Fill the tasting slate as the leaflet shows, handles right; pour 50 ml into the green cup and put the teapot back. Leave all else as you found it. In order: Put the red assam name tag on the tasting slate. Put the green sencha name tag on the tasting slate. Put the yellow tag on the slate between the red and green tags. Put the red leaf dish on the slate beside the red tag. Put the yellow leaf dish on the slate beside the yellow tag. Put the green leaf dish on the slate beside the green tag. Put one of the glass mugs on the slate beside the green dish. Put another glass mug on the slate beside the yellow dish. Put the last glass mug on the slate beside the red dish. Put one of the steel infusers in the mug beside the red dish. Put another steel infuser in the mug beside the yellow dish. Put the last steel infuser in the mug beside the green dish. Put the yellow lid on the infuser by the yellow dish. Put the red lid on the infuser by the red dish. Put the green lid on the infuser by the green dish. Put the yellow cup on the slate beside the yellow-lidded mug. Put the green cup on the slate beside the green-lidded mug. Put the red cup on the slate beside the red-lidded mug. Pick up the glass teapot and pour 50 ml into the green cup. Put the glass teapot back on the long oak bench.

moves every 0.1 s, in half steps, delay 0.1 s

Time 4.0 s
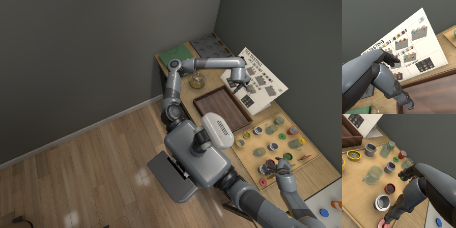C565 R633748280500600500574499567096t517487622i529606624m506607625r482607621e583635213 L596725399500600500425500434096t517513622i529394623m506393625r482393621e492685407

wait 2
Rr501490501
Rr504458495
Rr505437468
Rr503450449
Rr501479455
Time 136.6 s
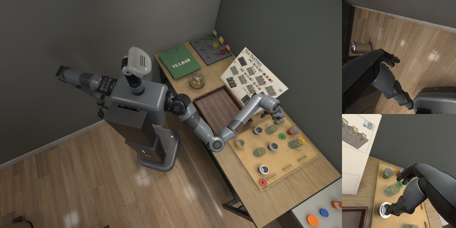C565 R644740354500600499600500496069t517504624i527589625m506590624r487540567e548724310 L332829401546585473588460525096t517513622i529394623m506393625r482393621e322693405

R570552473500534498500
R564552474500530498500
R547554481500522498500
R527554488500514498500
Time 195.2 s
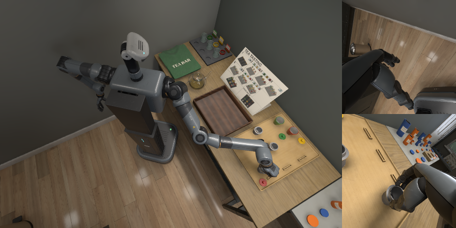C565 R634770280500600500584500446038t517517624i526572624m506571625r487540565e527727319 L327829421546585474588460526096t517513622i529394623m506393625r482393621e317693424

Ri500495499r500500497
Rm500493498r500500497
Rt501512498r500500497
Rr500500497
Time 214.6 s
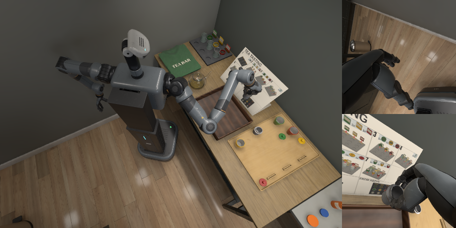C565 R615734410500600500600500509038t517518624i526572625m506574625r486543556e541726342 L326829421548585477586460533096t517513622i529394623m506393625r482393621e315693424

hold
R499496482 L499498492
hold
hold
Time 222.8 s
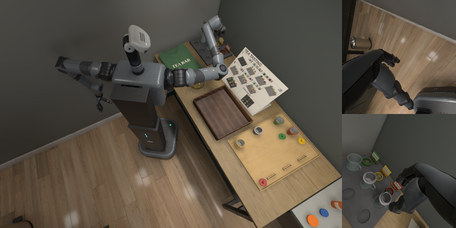C565 R575732522503600500570498571057t517510624i527583625m506584624r487540566e564710413 L325829421548585478585460534096t517513622i529394623m506393625r482393621e315693424

R522514390498520500500
R524514391498522500500
R524514391500522502500
R526514391500522502500
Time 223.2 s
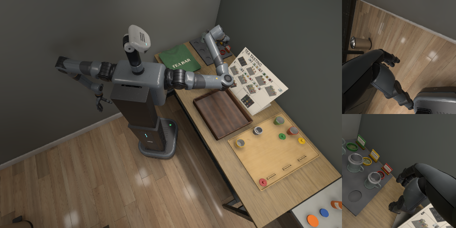C565 R580734499503600500580498560057t517510624i527583625m506584624r487540566e567709392 L325829421548585478585460534096t517513622i529394623m506393625r482393621e315693424

R526516389498522502500
R528516389498522502500
R530514392498522500500
R532514390498522500500
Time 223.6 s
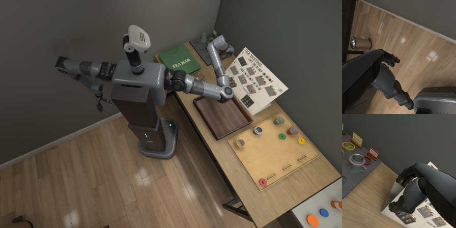C565 R586737476502600500588498547057t517510624i527583625m506584624r487540566e562715373 L325829421548585478585460534096t517513622i529394623m506393625r482393621e315693424

R532514390498522502500
R534516390498522502500e459520425
R536516393498522500500
R536516391498522500500
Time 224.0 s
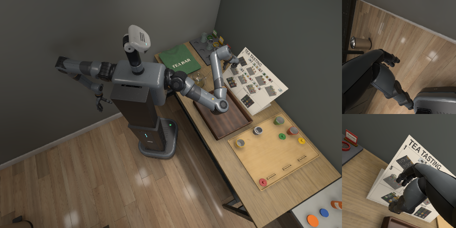C565 R592740453501600500594499533057t517510624i527583625m506584624r487540566e553720356 L325829421548585478585460534096t517513622i529394623m506393625r482393621e315693424

R536514393498522500500
R538514393498522500500e450510442
R537514395500522500500e449504446
R539514395500522500500
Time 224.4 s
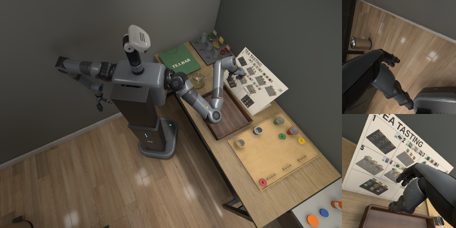C565 R600744430501600499598499517057t517510624i527583625m506584624r487540566e541723343 L325829421548585478585460534096t517513622i529394623m506393625r482393621e315693424

R539512397498522500500
R541512398498520500500
R543514398500520500500e456526484
R544514400500520500500e463528493
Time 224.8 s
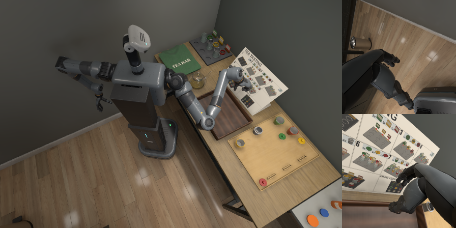C565 R609746408501600499600499502057t517510624i527583625m506584624r487540566e531726336 L325829421548585478585460534096t517513622i529394623m506393625r482393621e315693424

R544514400500522500500e471514491
R544514400498522500500e478498486
R544514400498520500500e484496487
R546512401500520498500e489500494
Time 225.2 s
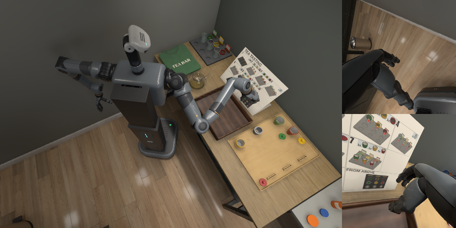C565 R619750387500600499599500486057t517510624i527583625m506584624r487540566e526728334 L325829421548585478585460534096t517513622i529394623m506393625r482393621e315693424

R546512401500522498500e494520511
R546514401500522500500e499518514
R546514403500520500500
R546512405498520500500
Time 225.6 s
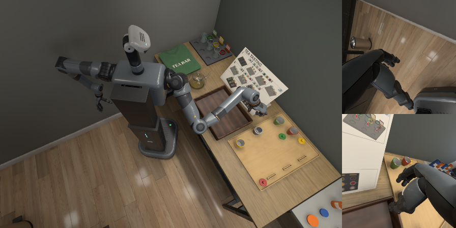C565 R629752365500600500596500471057t517510624i527583625m506584624r487540566e526730336 L325829421548585478585460534096t517513622i529394623m506393625r482393621e315693424

R541516408498520498500
R533528429500514498500
R523540453500510498500
R512542478
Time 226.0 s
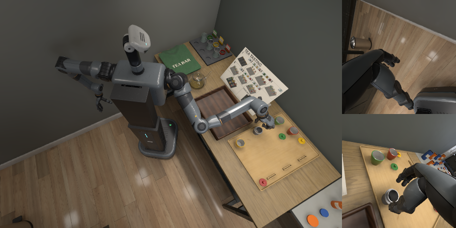C565 R638758348500600501591501460057t517510624i527583625m506584624r487540566e528729337 L325829421548585478585460534096t517513622i529394623m506393625r482393621e315693424

R503536494498502500500
R500520500
hold
hold
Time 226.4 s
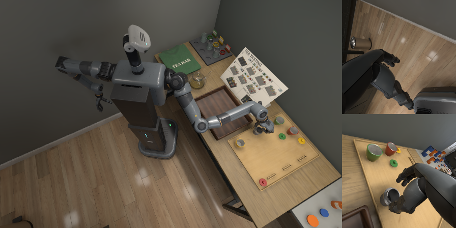C565 R639764346500600500591500458057t517510624i527583625m506584624r487540566e528731338 L325829421548585478585460534096t517513622i529394623m506393625r482393621e315693424

hold
R498512500
R498526498
R499530496
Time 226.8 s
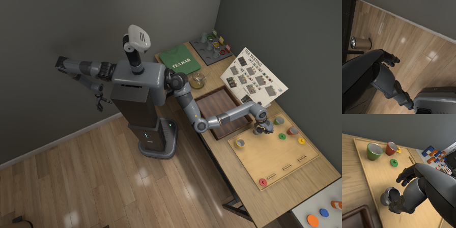C565 R638766346500600500591500458057t517510624i527583625m506584624r487540566e527732338 L325829421548585478585460534096t517513622i529394623m506393625r482393621e315693424

R498524498
R500516500
hold
hold
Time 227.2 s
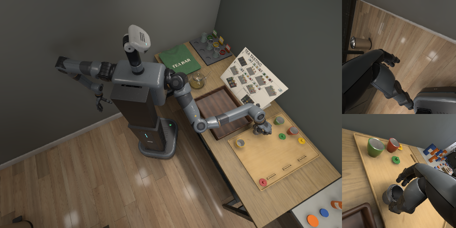C565 R638770346500600500591500458057t517510624i527583625m506584624r487540566e527733338 L325829421548585478585460534096t517513622i529394623m506393625r482393621e315693424

hold
Rt500505500i500495500m500495500
hold
Ri500495500m500495500
Rt500504500i500495500m500495500
Rt500504500i500495500m500495500
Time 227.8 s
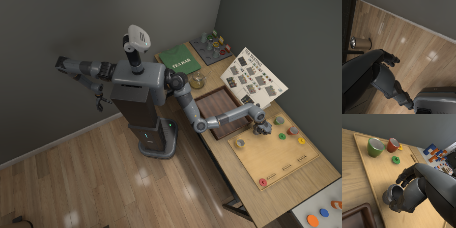C565 R638770346500600500591500458047t517514624i526578625m506578624r487540566e527733338 L325829421548585478585460534096t517513622i529394623m506393625r482393621e315693424

Rt500504500i499495500m500495500
Rt500504500i499494500m500498500
Rt500499500i499495500m500501500
Rt500501500i500499500m500499500
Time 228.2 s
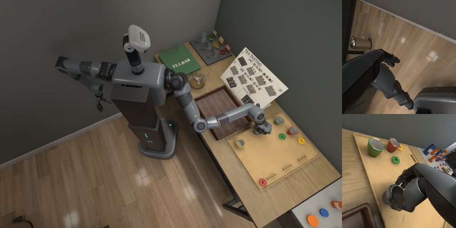C565 R638770346500600500591500458040t517517624i526572625m506575625r487540566e527733338 L325829421548585478585460534096t517513622i529394623m506393625r482393621e315693424

Rt501507499i500497499m500496499
Rt501514498i500495499m500493499r500500497
Rt501518497i499493498m500492498
Rr500500497
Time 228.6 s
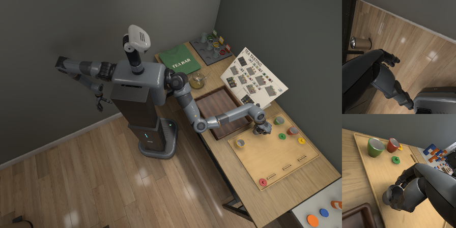C565 R638770346500600500591500458039t516518624i526571625m506575625r487540564e527733338 L325829421548585478585460534096t517513622i529394623m506393625r482393621e315693424

Ri499491498m500490497r500500497
Rr500500497
Rr500500497
hold
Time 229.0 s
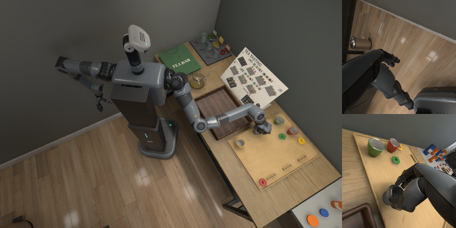C565 R638770346500600500591500458038t516518624i526571624m506575625r487540560e527733338 L325829421548585478585460534096t517513622i529394623m506393625r482393621e315693424

R500492500t502517497r500501497
R500476500
R497456504e502484488
R490440510t503517497i499491498m500494498r500501499e501480484
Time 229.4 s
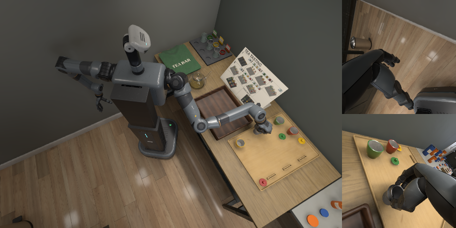C565 R638765346500600500591500458036t516519624i526571625m506572624r487541558e527731337 L325829421548585478585460534096t517513622i529394623m506393625r482393621e315693424

R478430522500498500500
R463428538500496500500
R450434550500494500500
R443440557500494500500
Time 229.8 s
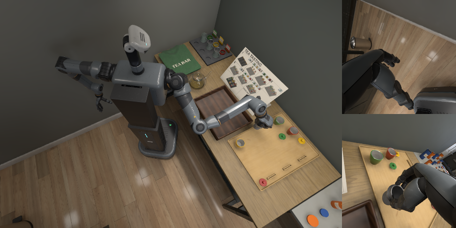C565 R631750353501600500592499461036t517519624i526571625m506572624r487542557e525729334 L325829421548585478585460534096t517513622i529394623m506393625r482393621e315693424

R440442560500494502500
R438444560500494502500e490494490
R438444560502494502500e495492493
R438444560502494502500e500496498
